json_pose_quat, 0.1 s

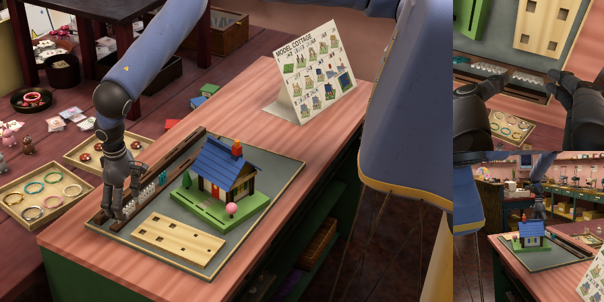R 766 215 77, -2 -11 -99, 2 99 -11, 72, tips 0 -48 176, 15 46 178, -15 47 178. Camera 95 1303 1107, 27 -78 -57, -94 -33 0
{"arm": {"position": [0.766, 0.215, 0.077], "rotation": [0.011, -0.012, -0.998, 0.055], "gripper": 0.072, "thumb": [0.000, -0.048, 0.176], "index": [0.015, 0.046, 0.178], "middle": [-0.015, 0.047, 0.178]}}

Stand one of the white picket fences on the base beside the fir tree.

{"arm": {"position": [0.767, 0.215, 0.066], "rotation": [0.010, -0.012, -0.999, 0.050], "gripper": 0.073, "index": [0.015, 0.047, 0.178]}}
